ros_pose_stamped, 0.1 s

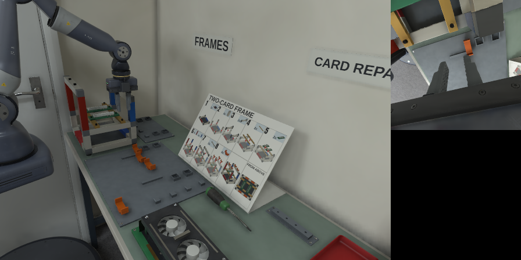R 452 -94 200, 0 1 -100, 98 -22 0, 30. Base. Camera -63 -953 547, 68 61 -41, 68 -73 5
pose: {position: {x: 0.4518, y: -0.0939, z: 0.2003}, orientation: {x: -0.780, y: -0.625, z: -0.001, w: 0.003}}
gripper: {position: 0.0297}
base: {forward: 0.0000, left: 0.0000, turn_left: 0.000}

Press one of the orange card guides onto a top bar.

pose: {position: {x: 0.4633, y: -0.1169, z: 0.1579}, orientation: {x: -0.780, y: -0.626, z: 0.000, w: 0.000}}
